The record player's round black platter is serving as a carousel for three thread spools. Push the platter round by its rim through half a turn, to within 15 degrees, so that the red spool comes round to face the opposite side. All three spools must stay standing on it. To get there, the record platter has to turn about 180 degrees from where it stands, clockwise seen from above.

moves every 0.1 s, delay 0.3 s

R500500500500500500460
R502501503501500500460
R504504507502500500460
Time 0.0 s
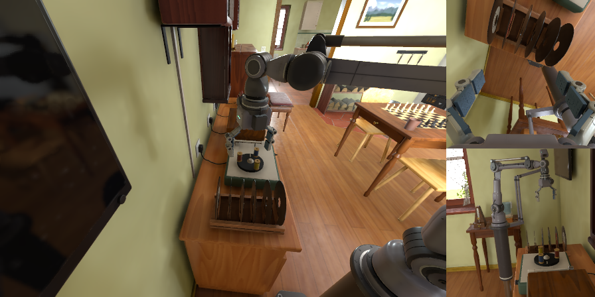C536 R515574349501600502597499525106

R509509516504500501460
R515514527506501502460
R519518535508501502460
R521521539509500502472
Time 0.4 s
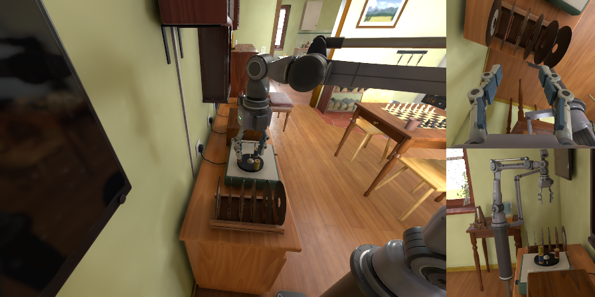C536 R517575351501600504597498525058

R522523540509500503500
R522523540510501503500
R522524540510501502500
R521525539510501502500
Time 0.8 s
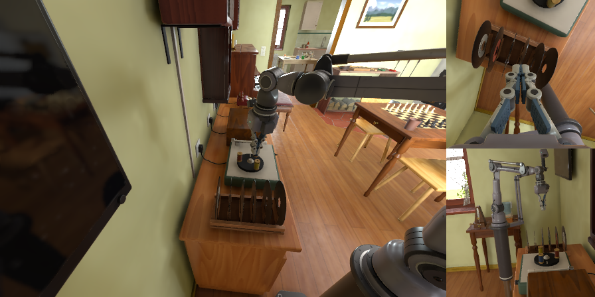C536 R525584366498599516597499524000

R521526539510501502500
R520527538510501502500
R520528537509501502500
R519529535509501502500
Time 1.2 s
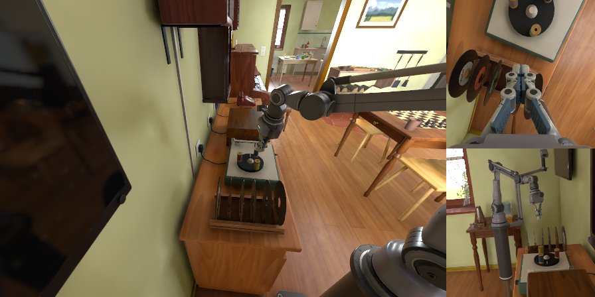C536 R535595383494595530597499523000

R518532534510500503500
R516534533510500503500
R514536530509501502500
R512538526509501502500
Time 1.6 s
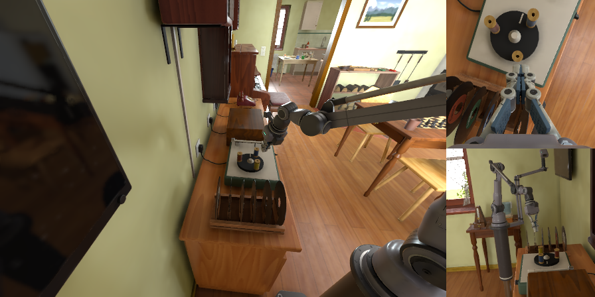C536 R543608399491590543598499522000

R509535520508501502500
R505531513507501502500
R503523507505501501500
R501513503
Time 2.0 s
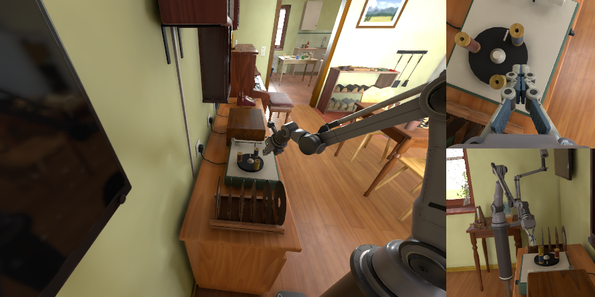C536 R549624412488583555598500521000

R500506501
R499502501500500500500
hold
hold
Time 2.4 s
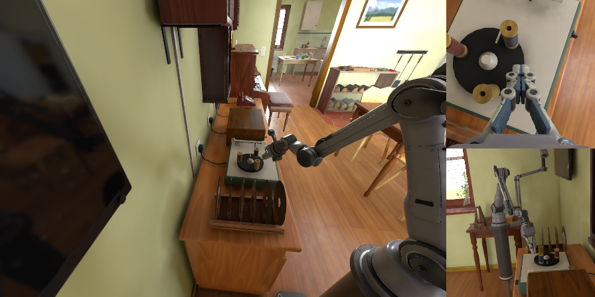C536 R550632415488579560598500520000

R500501499
R499504498
R498508497500499500500
R498512497
R498514497
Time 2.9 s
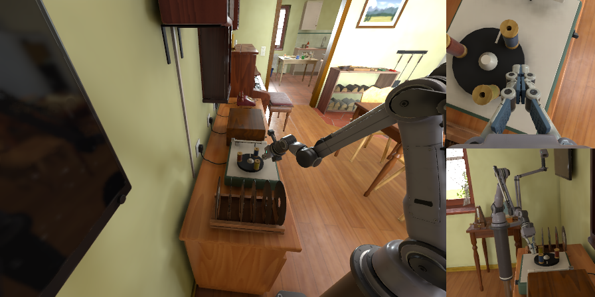C536 R550633415488579560598500520000

R499511498
R500506499
hold
hold
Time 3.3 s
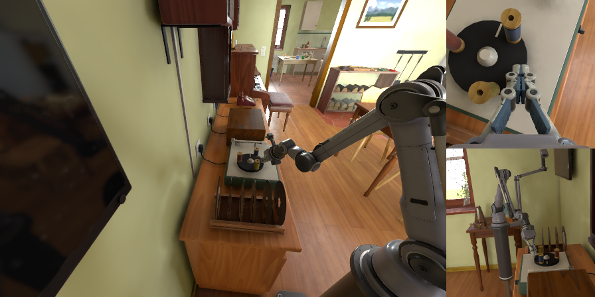C536 R549637414487579560598500521000

R499503498499499500500
R498503496
R496503492499499500500
R493503489499498499500
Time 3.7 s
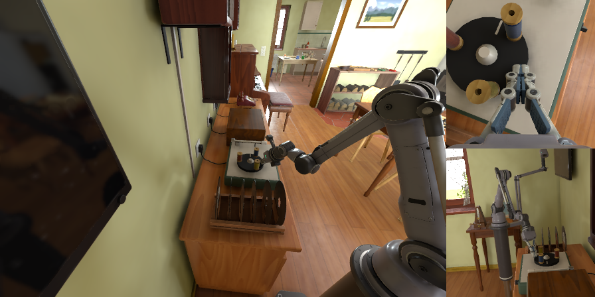C536 R549638413487579560598500521000

R488503486499496499500
R484503484498495500500
R480503485498494500500
R477503487498494500500
